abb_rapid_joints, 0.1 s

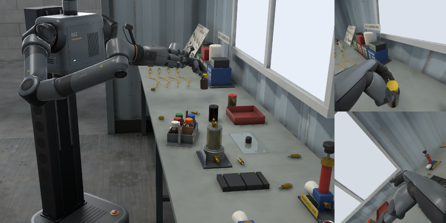R joints 34 45 -15 92 -79 47 -138, 614 -65 403, -8 97 -22, 100 7 -7, 96, tips 17 -13 122, 29 106 123, 6 107 125, -18 107 121. L joints -29 42 20 116 3 -68 116, 398 639 148, 59 12 -80, 18 -98 -1, 25, tips 17 -23 124, 25 -65 125, 6 -64 125, -13 -42 57. Torso joints 688. Base. Camera 1398 -1333 692, -50 80 -33, 85 53 0
T_ROB_R: MoveAbsJ [34.5,45.1,-15.2,91.6,-79.2,47.4,-138.4], vmax, fine, tool0;
T_ROB_R: g_MoveTo 96.0;
T_ROB_R: Set_thumb [16.8,-12.7,121.9];
T_ROB_R: Set_index [29.1,106.0,123.5];
T_ROB_R: Set_middle [5.6,107.0,124.6];
T_ROB_R: Set_ring [-18.0,106.8,121.1];
T_ROB_L: MoveAbsJ [-29.3,42.0,20.0,115.7,3.0,-68.1,116.1], vmax, fine, tool0;
T_ROB_L: g_MoveTo 25.1;
T_ROB_L: Set_thumb [17.1,-22.7,123.6];
T_ROB_L: Set_index [25.1,-65.0,124.9];
T_ROB_L: Set_middle [5.6,-63.6,124.7];
T_ROB_L: Set_ring [-13.5,-41.9,56.7];
Set_torso [688.3];
Set_base [0.0,0.0,0.0];

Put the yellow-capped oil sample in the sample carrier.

T_ROB_R: MoveAbsJ [34.3,45.1,-15.2,91.6,-79.2,47.4,-138.6], vmax, fine, tool0;
T_ROB_L: MoveAbsJ [-28.9,44.3,17.2,119.8,5.9,-65.7,112.0], vmax, fine, tool0;
T_ROB_L: g_MoveTo 10.1;
T_ROB_L: Set_thumb [19.7,-49.6,115.8];
T_ROB_L: Set_index [24.1,-51.8,120.8];
T_ROB_L: Set_middle [5.6,-50.5,119.3];
T_ROB_L: Set_ring [-13.3,-41.5,56.9];
Set_torso [689.8];
